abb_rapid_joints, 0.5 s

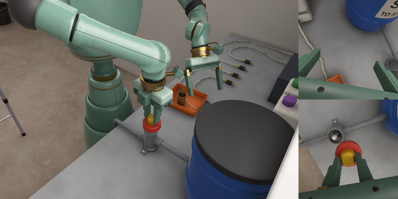R joints 89 15 -114 74 -108 78 -62, 506 -89 206, 0 -1 -100, 99 14 0, 29. L joints 31 34 -47 106 50 -83 -123, 500 161 188, 53 -17 -83, -30 -95 1, 110. Torso joints 462. Base. Camera 897 -400 714, -60 46 -66, 60 80 1
T_ROB_R: MoveAbsJ [89.0,15.1,-113.7,73.5,-108.2,77.6,-61.8], vmax, fine, tool0;
T_ROB_R: g_MoveTo 28.8;
T_ROB_L: MoveAbsJ [31.3,34.1,-47.5,105.7,50.4,-82.9,-123.1], vmax, fine, tool0;
T_ROB_L: g_MoveTo 109.6;
Set_torso [462.1];
Set_base [0.0,0.0,0.0];

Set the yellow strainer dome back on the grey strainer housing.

T_ROB_R: MoveAbsJ [88.8,13.6,-113.4,72.6,-108.1,77.4,-62.1], vmax, fine, tool0;
T_ROB_R: g_MoveTo 19.0;
T_ROB_L: MoveAbsJ [31.4,36.2,-46.6,105.7,51.9,-82.6,-123.0], vmax, fine, tool0;
